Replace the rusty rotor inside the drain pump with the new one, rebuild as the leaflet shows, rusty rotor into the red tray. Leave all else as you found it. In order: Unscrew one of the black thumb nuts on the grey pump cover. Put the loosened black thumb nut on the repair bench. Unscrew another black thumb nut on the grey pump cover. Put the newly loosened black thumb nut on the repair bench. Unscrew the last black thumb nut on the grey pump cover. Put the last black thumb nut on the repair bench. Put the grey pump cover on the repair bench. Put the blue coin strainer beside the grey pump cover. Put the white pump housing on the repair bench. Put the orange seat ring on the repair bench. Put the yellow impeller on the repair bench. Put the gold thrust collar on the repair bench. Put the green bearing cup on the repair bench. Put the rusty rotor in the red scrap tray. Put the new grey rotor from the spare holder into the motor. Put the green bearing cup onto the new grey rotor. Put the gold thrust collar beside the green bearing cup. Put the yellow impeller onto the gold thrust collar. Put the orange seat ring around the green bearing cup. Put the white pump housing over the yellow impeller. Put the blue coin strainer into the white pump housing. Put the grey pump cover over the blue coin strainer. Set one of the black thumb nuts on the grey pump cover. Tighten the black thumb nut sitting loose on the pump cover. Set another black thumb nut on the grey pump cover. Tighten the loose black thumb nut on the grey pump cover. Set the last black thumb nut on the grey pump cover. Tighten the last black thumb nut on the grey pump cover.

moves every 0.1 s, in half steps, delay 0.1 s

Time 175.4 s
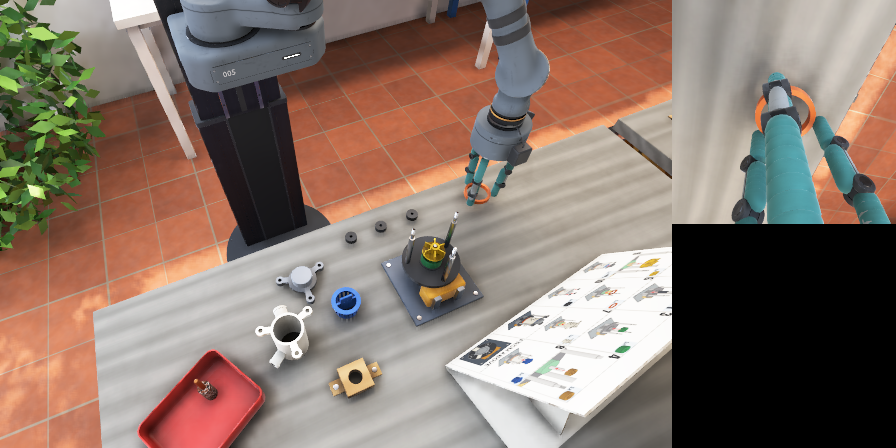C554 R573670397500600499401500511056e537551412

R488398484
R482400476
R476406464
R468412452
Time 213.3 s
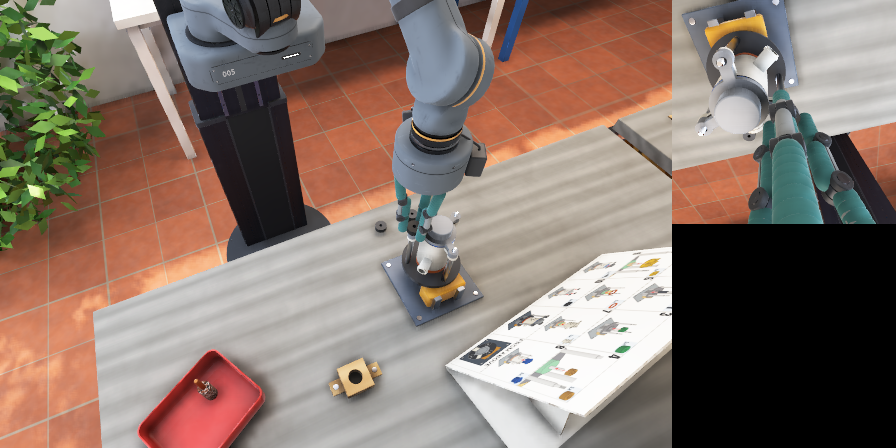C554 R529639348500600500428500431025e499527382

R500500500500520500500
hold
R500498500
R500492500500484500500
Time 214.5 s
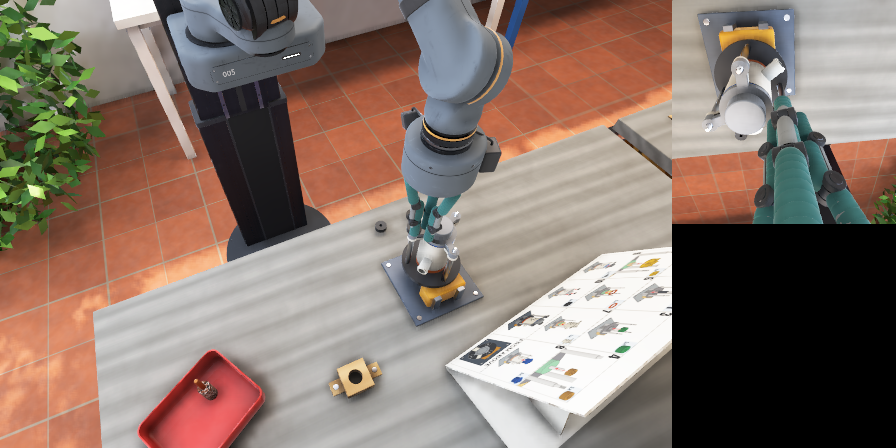C554 R532635343500600500455500411013e499529379

hold
hold
R500500500500500500488
hold
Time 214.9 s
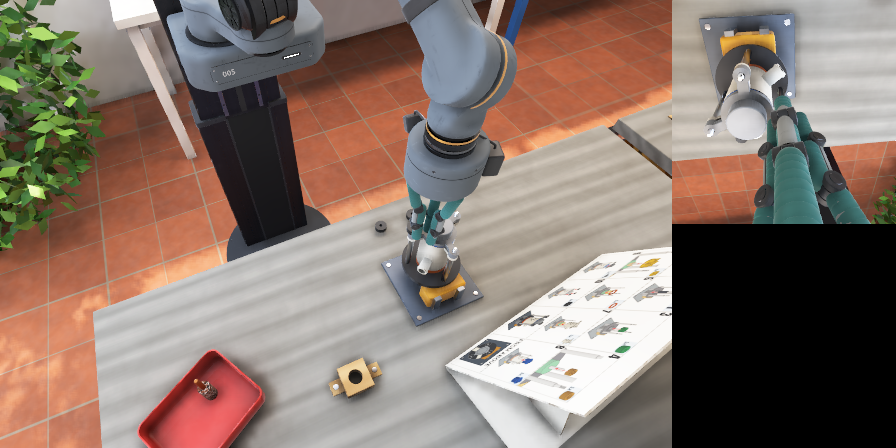C554 R532635342500600500455500411011e499529379

hold
hold
R500502500
R500514500
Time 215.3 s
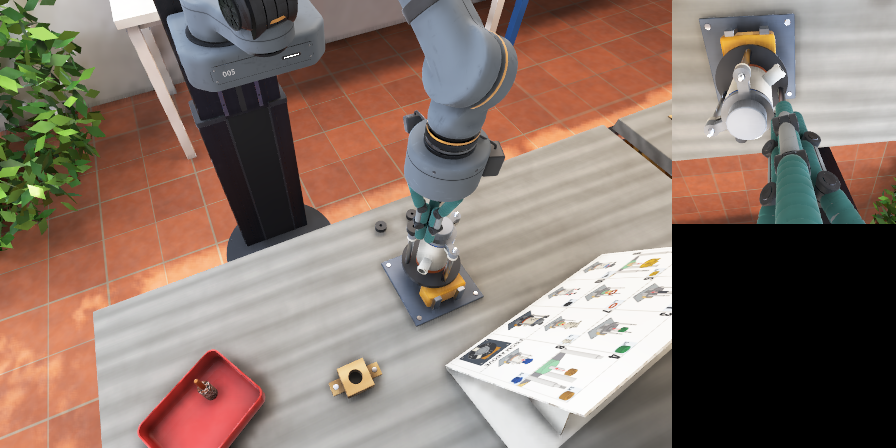C554 R532636342500600500455500411002e499529379

R500524502
R498520504
R492510506
R480504500
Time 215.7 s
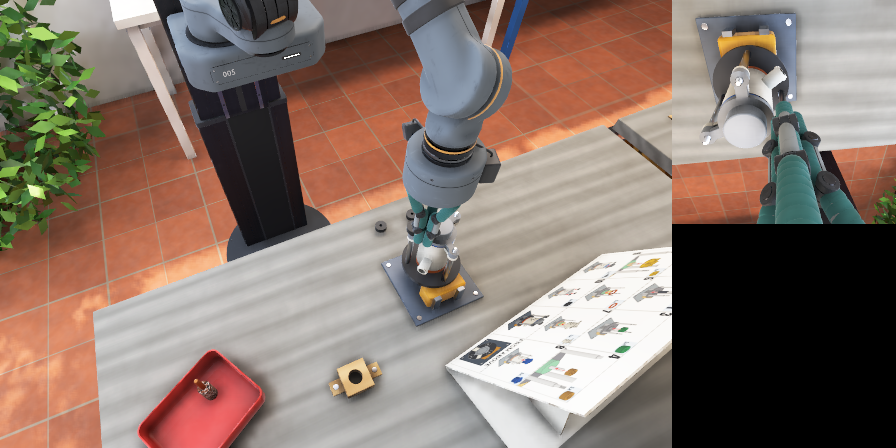C554 R532639343500600500455500411002e500530379

R468502492
R458502502
R460502518
R474500536
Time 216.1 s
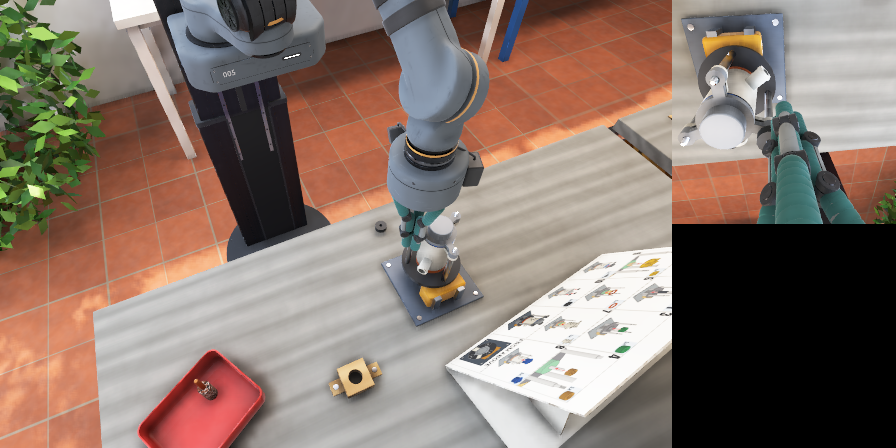C554 R524639342500600500455500411002e496528378

R492498544
R502498546
R506498542
R518500538
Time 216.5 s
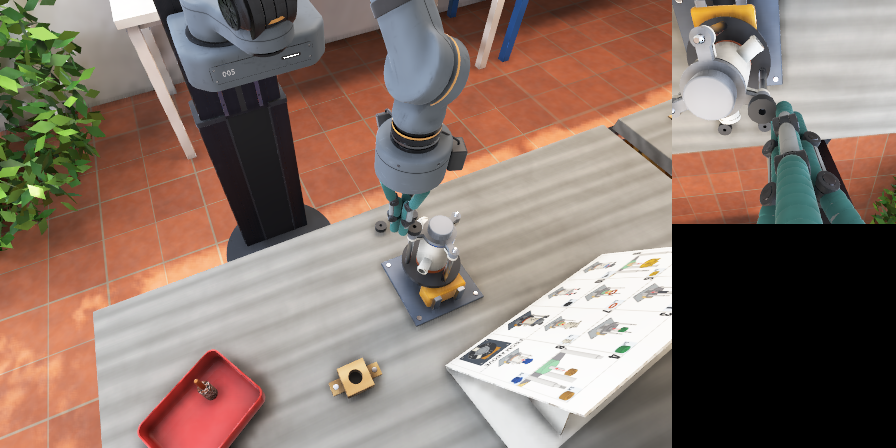C554 R523639352499600500455499411002e496524383

R534500528
R542498508
R540500494
R514502502
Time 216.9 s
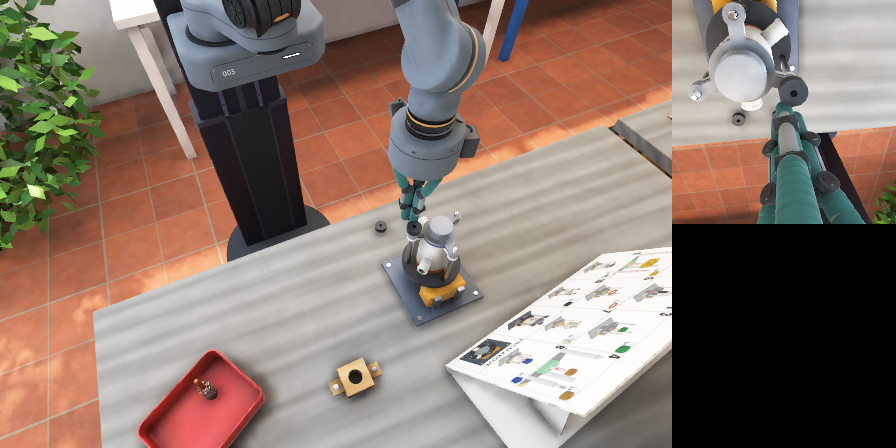C554 R530639354499600500455500411002e500525385

R482502516
R452498504
R440498475
R461500438
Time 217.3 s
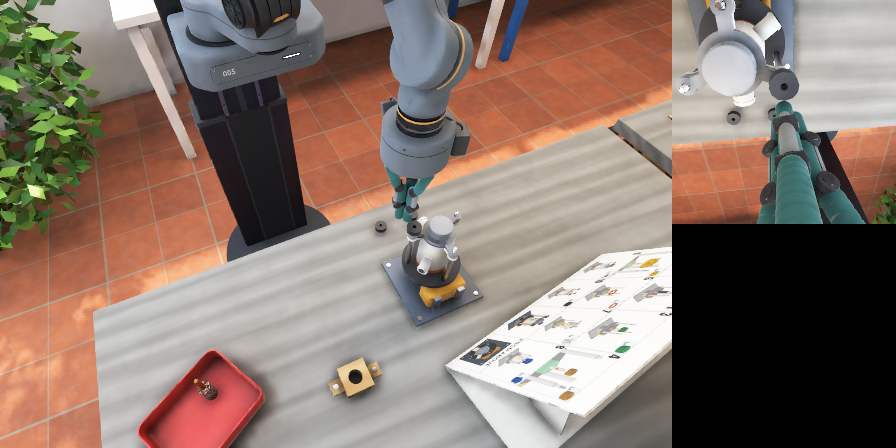C554 R522639354500600499455499411002e495523384

R495502416
R535502432
R562502463
R556500502
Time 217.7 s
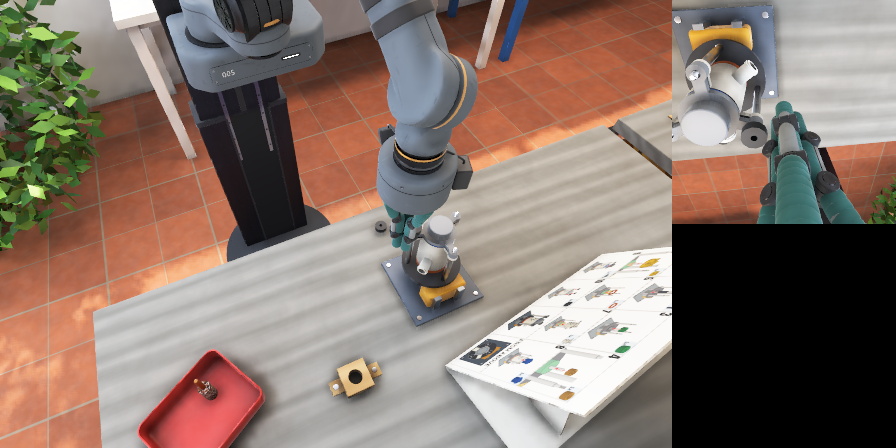C554 R529640340499600501455500411002e497530376

R532498524
R498498512
R474500498
R458500504
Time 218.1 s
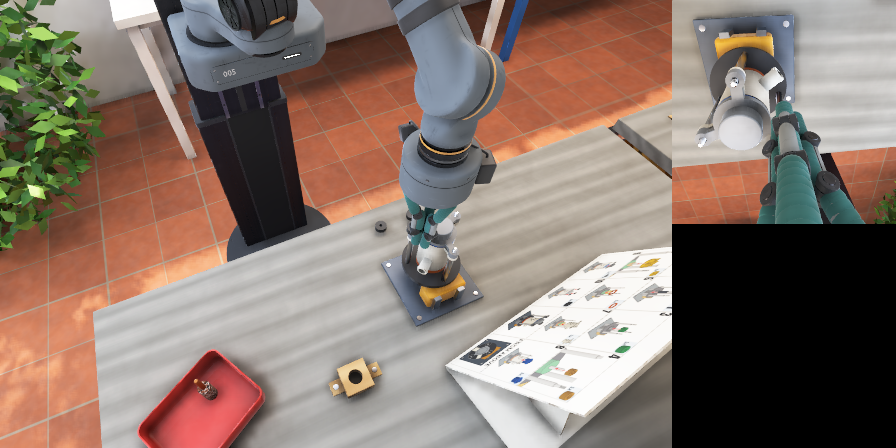C554 R530640341500600499455499411002e498530378

R458500520
R472500538
R490500546
R500500548
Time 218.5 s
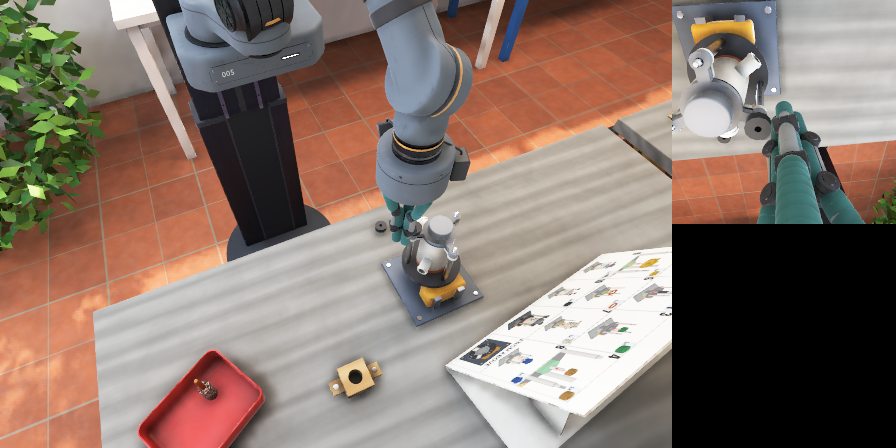C554 R523640347500600499455499411002e495526380

R506500542
R518500538
R534500530
R544500510
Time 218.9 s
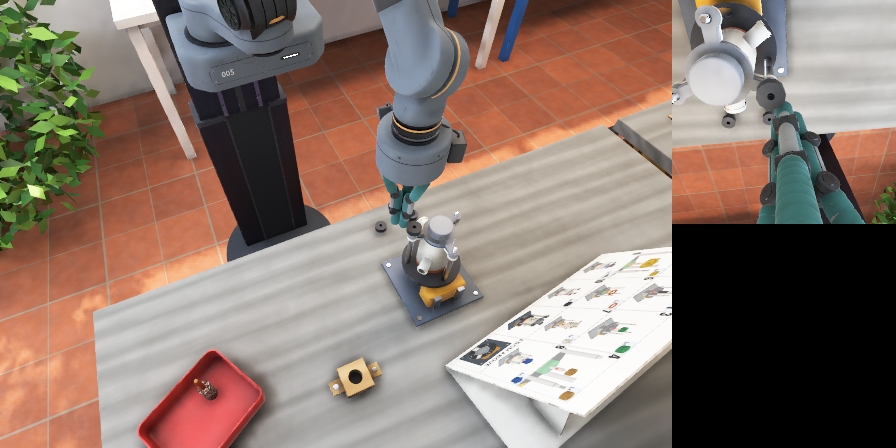C554 R525639355500600500455500411002e497524384

R540500494
R512500502
R480502518e494488514
R452500506e478484504
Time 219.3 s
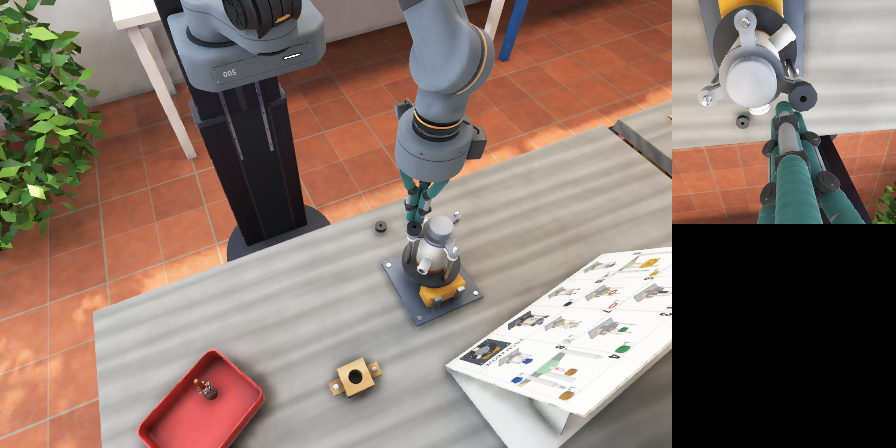C554 R528640356500600500455500411002e499524386

R440498477
R459500436
R493502414
R535502432
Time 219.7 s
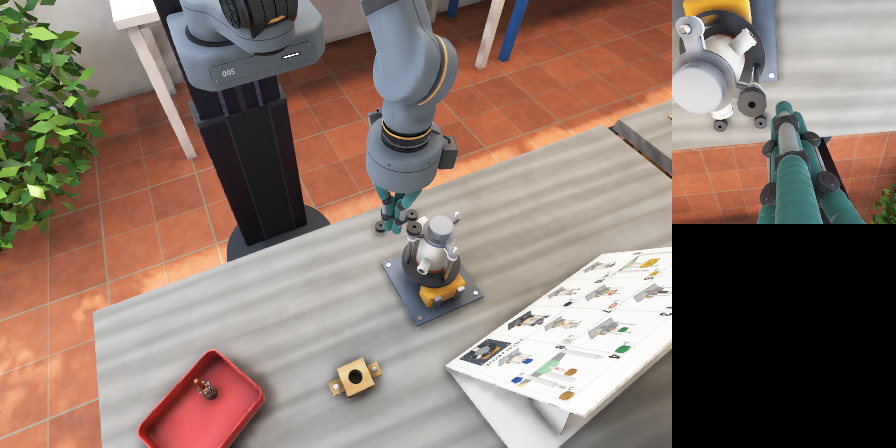C554 R520640344500600501455501411002e494526379

R562502461
R548500486
hold
hold
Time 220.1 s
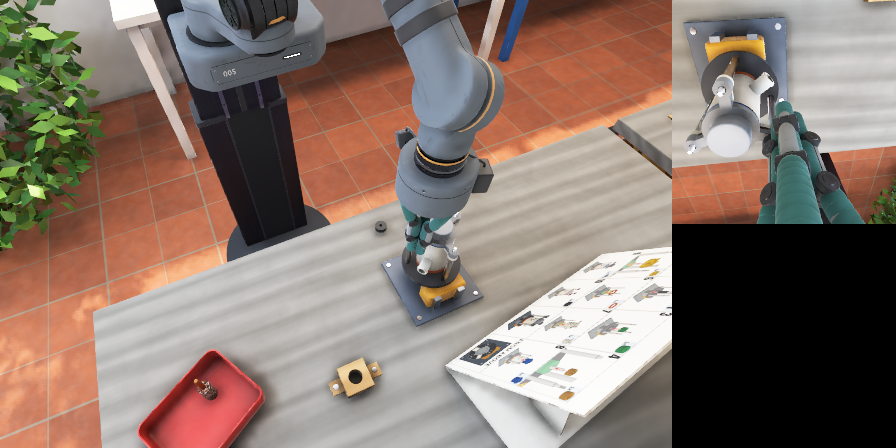C554 R530640339499600500455500410002e499531376

hold
hold
hold
R502500502
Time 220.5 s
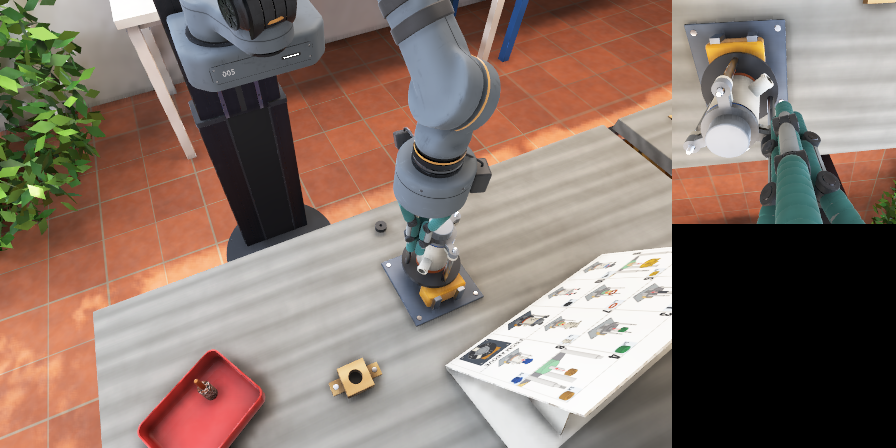C554 R529640339500600500455500411002e498531376

R502498500
hold
hold
hold
R510500516
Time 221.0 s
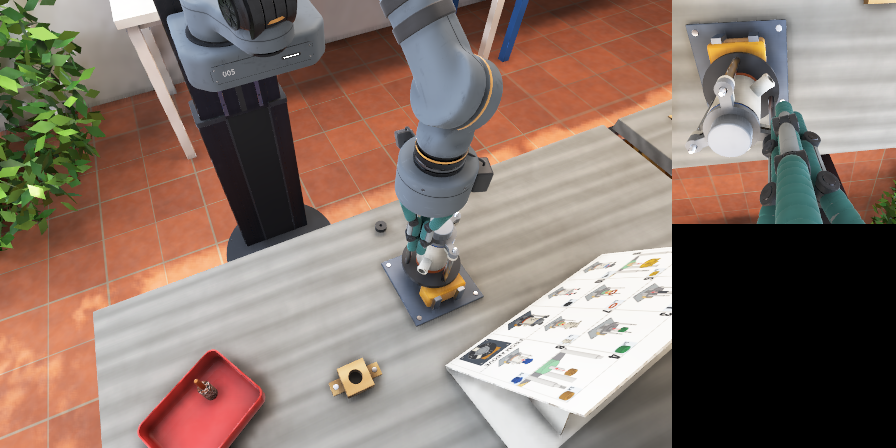C554 R529640339500600500455500411002e499531376

R514500530
R500500516
R476500500
R460502502
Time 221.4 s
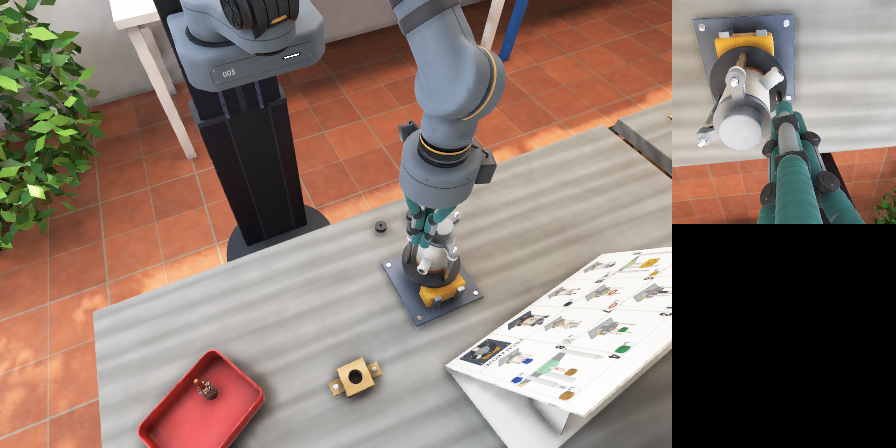C554 R531640342500600499455499411002e499529378

R456502518
R470500538
R488498548
R502500548
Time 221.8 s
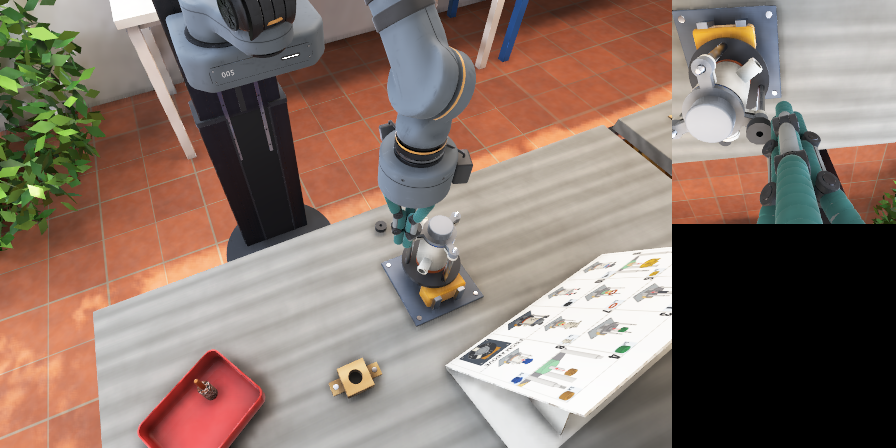C554 R523640345500600499455500411002e495526381

R508500542
R520500538
R536500528
R544500508
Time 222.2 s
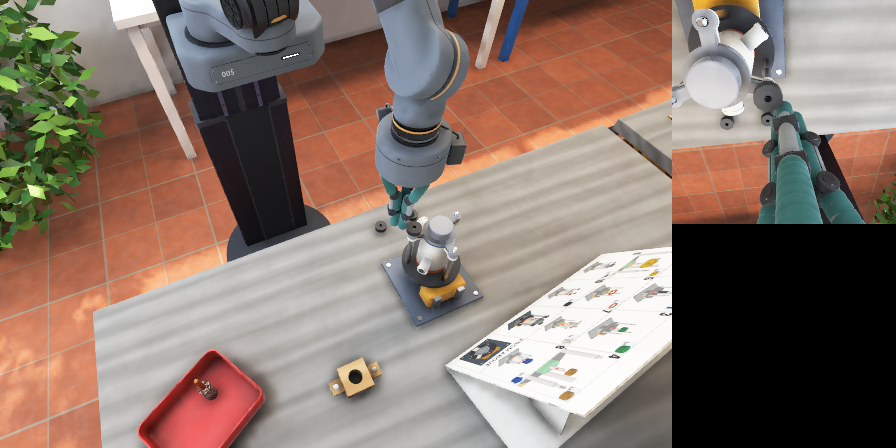C554 R526640355499600500455500411002e498524385

R540502494
R510502504
R478502520
R452498504
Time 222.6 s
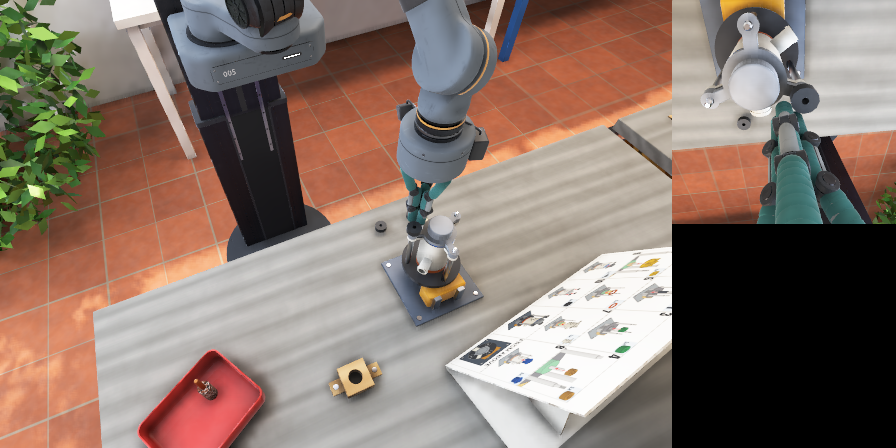C554 R530640355500600500455500411002e499524386

R440498475
R459502436
R495502416
R537502432
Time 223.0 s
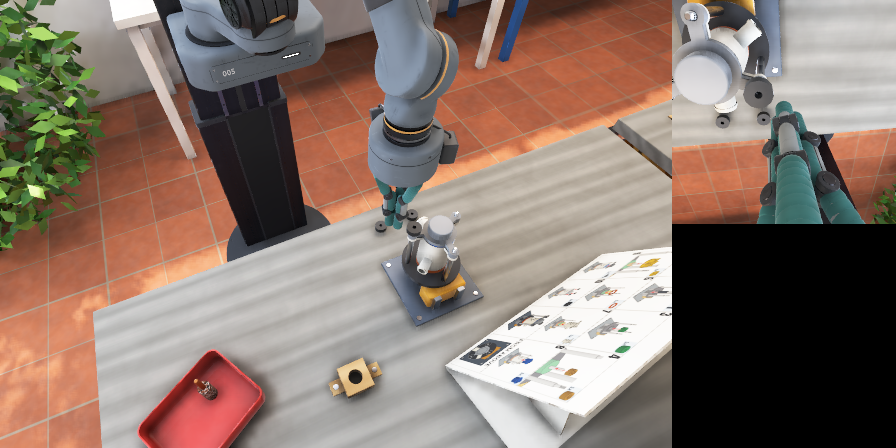C554 R520640347500600500455500411002e494526378

R564500463
R556500502
R530500524
R498498514
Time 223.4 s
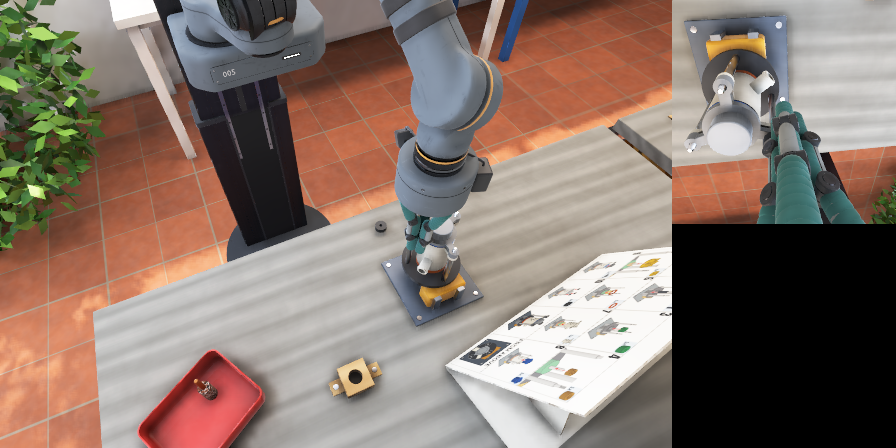C554 R531640342499600500455500411002e500531378

R474498498
R458500502
R456500520
R470498538
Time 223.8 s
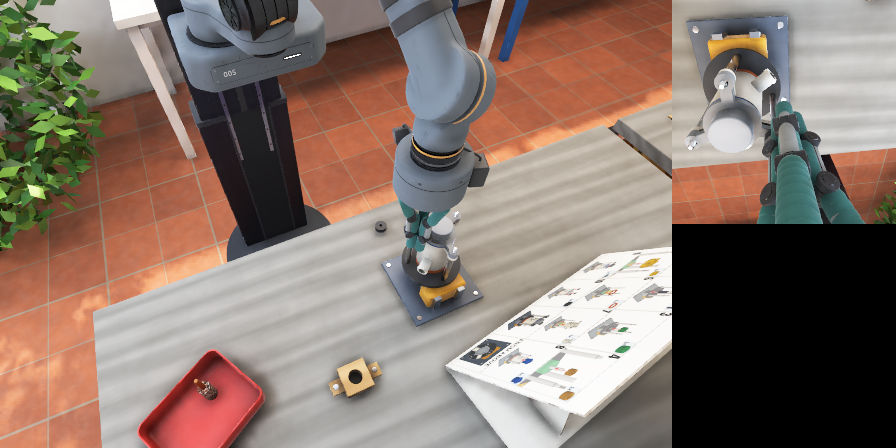C554 R526640341501600497455498411002e496527379

R490498548
R502500548
R508500544
R520500540
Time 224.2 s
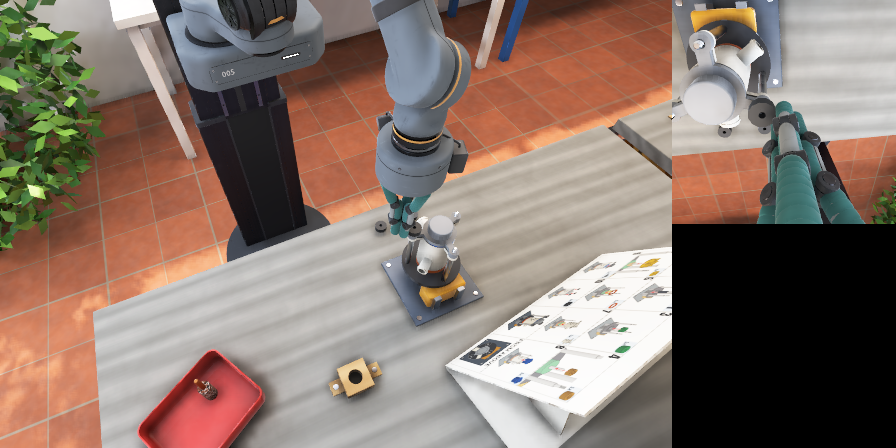C554 R523640351500600500455499411002e496524383

R536500528
R544500510500498500500
R540500494
R512500504
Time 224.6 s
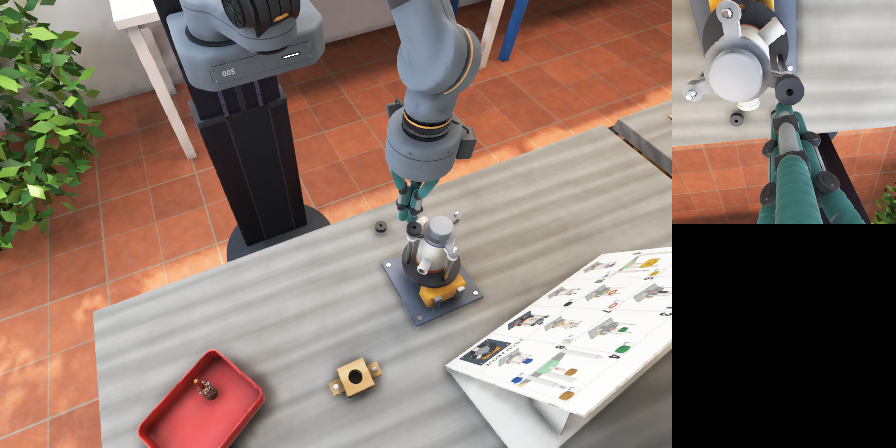C554 R529640355500600500455500411002e500525385

R482502518
R452500506
R440498477
R459500436
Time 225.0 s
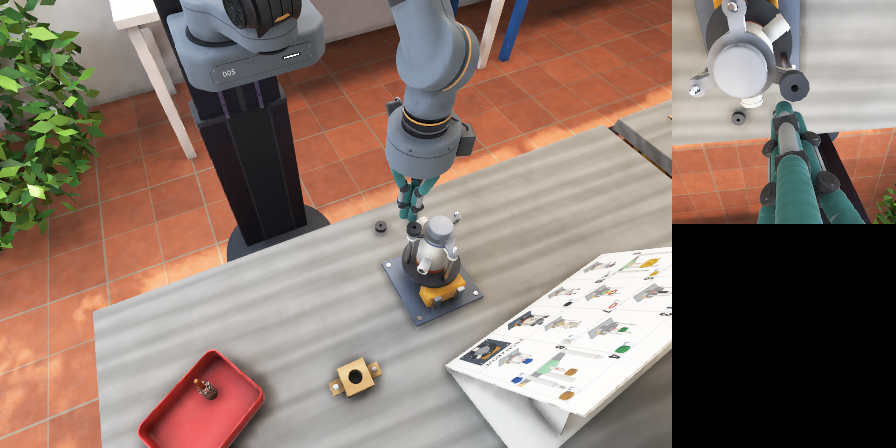C554 R524640355500600499456500410002e495523384

R493502414
R535502432
R562500461
R548498486
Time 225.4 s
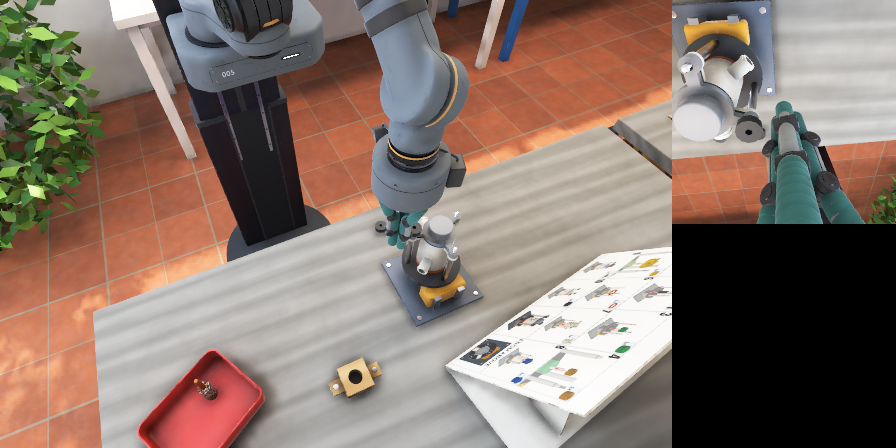C554 R525640340500600501455501411002e497531376

R518500498
hold
hold
hold
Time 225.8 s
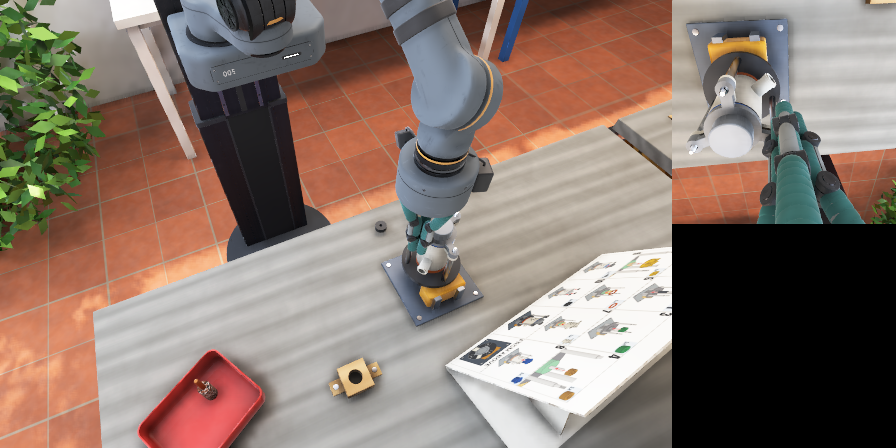C554 R529640339500600500456500410002e498531376

hold
R510500516
R514500528
R498500516
